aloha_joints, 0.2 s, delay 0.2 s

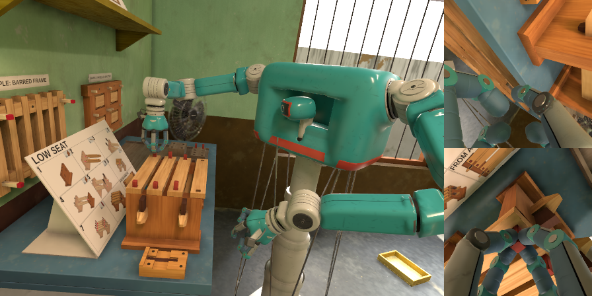R joints 49 60 -44 99 -104 96 77, 463 -336 198, 0 0 -100, -83 56 0, 6, tips 0 -9 122, 9 0 122, 0 10 122, -10 0 122. L joints 47 46 -75 100 -106 27 26, 432 69 79, 20 -71 -68, 81 -27 52, 6, tips 0 0 123, 19 0 91, 0 -19 91, -19 0 91. Torso joints 591. Base. Camera 866 456 505, -64 -70 -31, -76 65 10
[0.826, 0.800, -1.303, 1.742, -1.854, 0.474, 0.459, 0.05, 0.000, 0.000, 0.123, 0.019, 0.000, 0.091, 0.000, -0.019, 0.091, -0.019, 0.000, 0.091, 0.862, 1.045, -0.772, 1.727, -1.815, 1.684, 1.348, 0.05, 0.000, -0.009, 0.122, 0.009, 0.000, 0.122, 0.000, 0.010, 0.122, -0.010, 0.000, 0.122, 0.591, 0.000, 0.000, 0.000]

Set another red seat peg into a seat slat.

[0.827, 0.799, -1.304, 1.739, -1.851, 0.474, 0.457, 0.04, 0.000, 0.000, 0.123, 0.019, 0.000, 0.092, 0.000, -0.020, 0.091, -0.019, 0.000, 0.092, 0.846, 1.033, -0.785, 1.714, -1.834, 1.661, 1.340, 0.00, 0.000, 0.007, 0.112, -0.014, -0.002, 0.106, 0.000, -0.012, 0.107, 0.012, -0.002, 0.107, 0.591, 0.000, 0.000, 0.000]
